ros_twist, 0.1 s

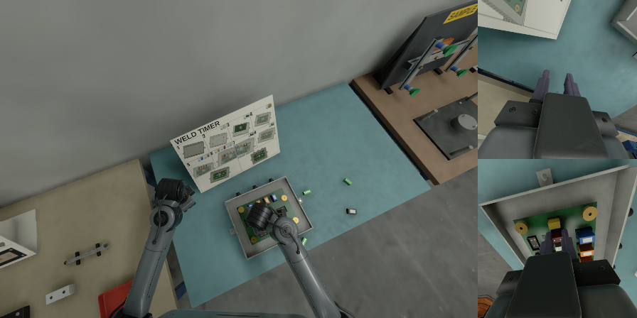R 265 -59 900, 0 0 -100, 92 40 0, 19. L 330 209 937, 0 0 -100, -73 -68 0, 32. Base. Camera 216 2 1714, 36 1 -93, 3 -100 0

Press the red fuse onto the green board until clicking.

right_twist: {linear: {x: 0.000, y: 0.000, z: -0.031}, angular: {x: 0.00, y: 0.00, z: 0.00}}
right_gripper: {position: 0.009}
left_twist: {linear: {x: 0.000, y: 0.000, z: 0.000}, angular: {x: 0.00, y: 0.00, z: 0.00}}
left_gripper: {position: 0.032}
cmd_vel: {linear: {x: 0.000, y: 0.000}, angular: {z: 0.00}}
